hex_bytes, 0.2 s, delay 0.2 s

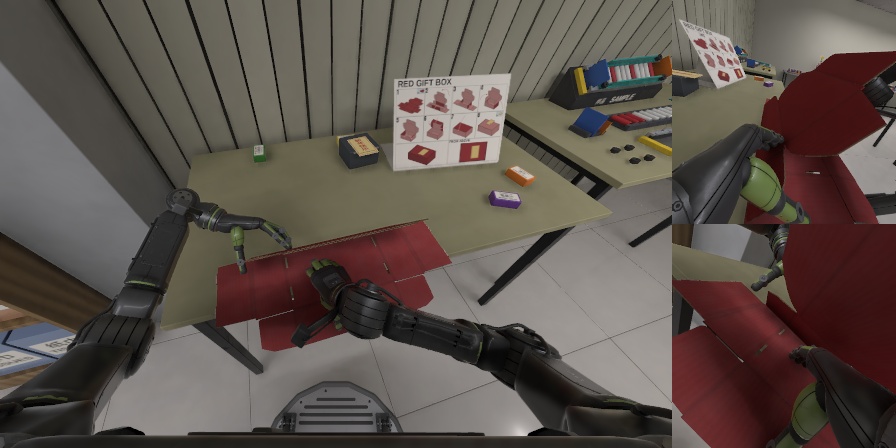R -30 554 250, -6 99 10, -47 -12 87, 96, tips 16 -27 115, 21 120 115, 3 121 116, -13 121 113, -28 117 92. L -168 491 325, 47 62 -63, -85 14 -50, 96, tips 15 12 123, 21 -104 125, 3 -107 125, -13 -107 122, -28 -104 102. Base. Head 0 49. Camera 1333, 0 75 66, 100 0 0

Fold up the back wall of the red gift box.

8008008008008008000007FE8027F48008008008008008008008008008008008008038058367906DE87A00080080080080B7E17F6800800800800800800800800800800800800800800
